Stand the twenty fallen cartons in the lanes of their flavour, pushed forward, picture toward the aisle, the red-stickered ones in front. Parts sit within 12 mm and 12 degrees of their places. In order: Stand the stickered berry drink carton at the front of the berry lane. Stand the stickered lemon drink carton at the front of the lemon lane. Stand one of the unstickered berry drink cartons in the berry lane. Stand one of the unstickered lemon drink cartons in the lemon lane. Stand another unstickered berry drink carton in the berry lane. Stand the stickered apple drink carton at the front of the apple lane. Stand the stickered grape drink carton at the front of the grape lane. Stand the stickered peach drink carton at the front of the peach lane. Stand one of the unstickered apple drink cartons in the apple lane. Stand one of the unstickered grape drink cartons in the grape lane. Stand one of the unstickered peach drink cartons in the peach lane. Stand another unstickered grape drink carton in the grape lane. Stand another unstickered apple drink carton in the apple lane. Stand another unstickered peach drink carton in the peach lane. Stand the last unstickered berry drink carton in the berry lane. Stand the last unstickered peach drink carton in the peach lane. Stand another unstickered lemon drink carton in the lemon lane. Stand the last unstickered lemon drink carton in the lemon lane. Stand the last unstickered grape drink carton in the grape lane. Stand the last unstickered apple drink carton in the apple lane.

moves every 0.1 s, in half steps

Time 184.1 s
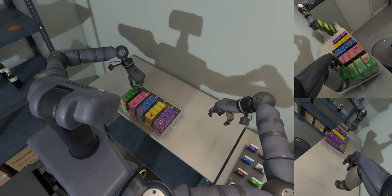C550 R579677362500600500424500564038t515511624i515583626m506544574r490540566l479539559e585635273 L482694427500600500424500565027t515483624i515425625m507456564r490458558l478459553e392639421

L497512497t500497500i500503500
L499512499t500501500i500499500r500501500
L500508500t500502500i500498500r500501500
Lt500503500i500497500
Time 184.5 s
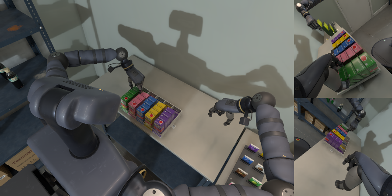C550 R579677362500600500424500564038t515511624i515583626m506544574r490540566l479539559e585635273 L482697427500600500424501565029t515485624i515425625m507456564r490459558l478459552e391640421

L501502499501500501500i500496500
hold
Li500496500
L499486499i500496500
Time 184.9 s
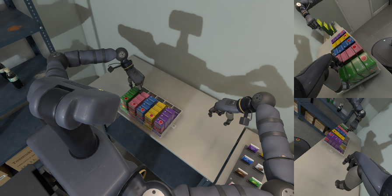C550 R579677362500600500424500564038t515511624i515583626m506544574r490540566l479539559e585635273 L482697427500600500424500564032t515487624i515424625m507456564r490459557l478459552e391640421

L494462500i500496500
L476440504500494500500i500497500r500500501
L448430510500482500500i500499500m500501505r500500502l500500502
L424424518500470500500t500509500i500491500m500500506r500501506l500500503
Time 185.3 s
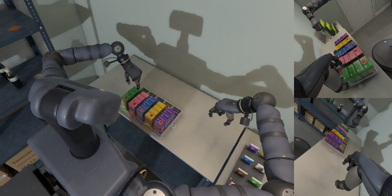C550 R580677362500600500424500565038t515511624i515583626m506544574r490540566l479539559e585635273 L476686428500600500420500560034t515487624i515419625m507456565r490459558l478459553e385637419

L408420519500460500500t500510500i500490500m500500506l500500503
L408424519500458500500t500509500m500500505r500500504l501502505
L418432518500464500500m500501504r500500502l501502503
L439448513499474501500r500500502l501501503
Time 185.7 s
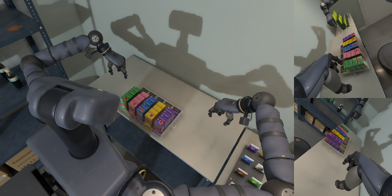C550 R579677362500600500424500564038t515511624i515583626m506544574r490540566l479539559e585635273 L457669432501600501406501534048t515496624i515410625m507456572r490460564l479461558e366635408

L459466510499484501500r500500502
L477482506499492501500m500500501l500500501
hold
hold
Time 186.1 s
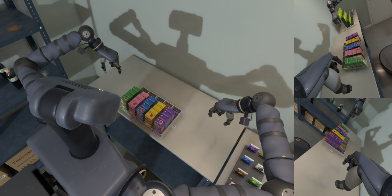C550 R579677362500600500424500564038t515511624i515583626m506544574r490540566l479539559e585635273 L451664433500600500404500526048t515497624i515410625m507457574r490460566l479461559e362635405

hold
hold
hold
hold
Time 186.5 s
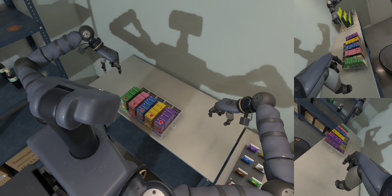C550 R579677362500600500424500564038t515511624i515583626m506544574r490540566l479539559e585635273 L451664433500600500404500527048t515497624i515410625m507457574r490460566l478461559e362635405

hold
hold
hold
hold
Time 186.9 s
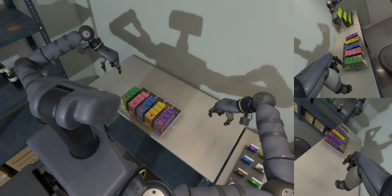C550 R579677362500600500424500564038t515511624i515583626m506544574r490540566l479539559e585635273 L451664433500600500404500527048t515497624i515410625m507457574r490460566l478461559e362635405

done
